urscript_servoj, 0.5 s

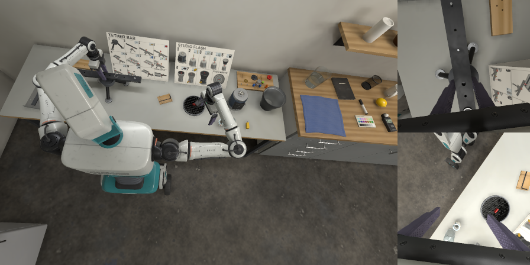R joints 120 90 -100 117 -80 108 -86, 329 -429 255, 0 0 -100, 90 43 0, 128. L joints 93 26 -98 52 96 -87 -66, 615 250 151, -1 0 -100, 100 -3 -1, 44. Torso joints 388. Base. Camera -161 -278 1218, 35 -11 -93, 2 -99 12
servoj([2.0948, 1.5647, -1.7471, 2.0486, -1.4040, 1.8786, -1.5046]) # right
rq_move(0) # right
servoj([1.6254, 0.4553, -1.7041, 0.9067, 1.6757, -1.5226, -1.1516]) # left
rq_move(168) # left
set_torso([0.388])
set_base([0.000, 0.000, 0.0000])

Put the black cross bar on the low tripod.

servoj([2.0953, 1.5683, -1.7466, 2.0510, -1.4046, 1.8787, -1.5057]) # right
servoj([1.6070, 0.4578, -1.7020, 0.9120, 1.6659, -1.5063, -1.1483]) # left
rq_move(188) # left
